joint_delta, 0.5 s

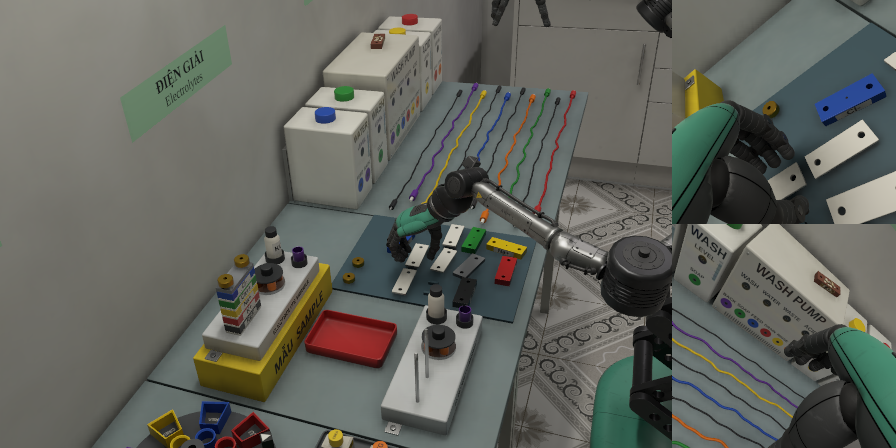R joints 130 62 -75 96 -93 97 -147, 518 -298 339, 0 0 -100, 100 0 0, 96, tips 15 -12 123, 21 106 124, 4 106 125, -13 107 122, -28 104 102. L joints 89 63 -72 97 69 -63 33, 616 286 64, -1 -6 -100, -100 6 0, 35, tips 15 -22 125, 21 -71 125, 4 -72 125, -13 -72 122, -27 -74 109. Torso joints 183. Base. Camera 292 1412 929, 34 -76 -56, -93 -35 -8

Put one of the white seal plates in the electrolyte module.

R500500500500500500500500 L483432492469458513542499t500500500i500500500m500500500r500500500l500500500 B500500500
